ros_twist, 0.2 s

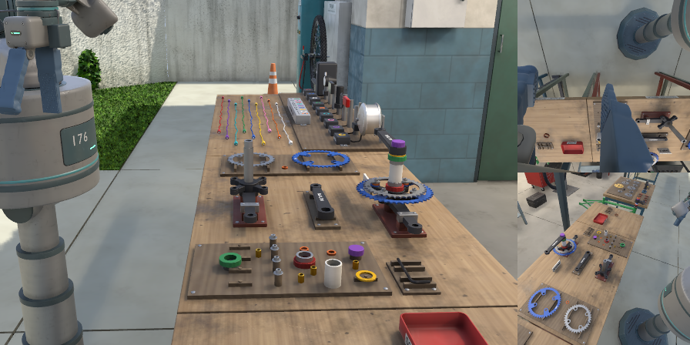R 337 -343 329, 0 0 -100, 0 100 0, 90. Base. Camera 918 -1126 513, -25 92 -32, 96 26 0

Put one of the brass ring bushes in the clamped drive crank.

twist: {linear: {x: 0.002, y: 0.000, z: -0.002}, angular: {x: 0.00, y: 0.00, z: 0.00}}
gripper: {position: 0.090}
cmd_vel: {linear: {x: 0.000, y: 0.000}, angular: {z: 0.00}}
